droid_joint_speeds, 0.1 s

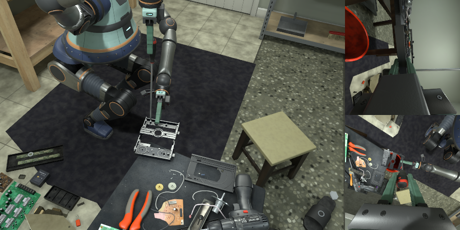R joints 150 45 -129 81 127 -106 2, 419 -326 375, -1 -1 -100, -41 91 0, 30. L joints 58 -16 -110 49 81 18 81, 441 -317 14, 31 -94 -16, 3 -16 99, 20. Torso joints 9. Camera 766 -1006 865, -24 64 -73, 92 39 4

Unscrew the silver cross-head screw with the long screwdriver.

[-0.02, 0.01, 0.00, 0.01, -0.01, 0.02, 0.00, 0.75, 0.00, 0.00, 0.00, 0.00, 0.00, 0.00, 0.00, 0.99, 0.000]
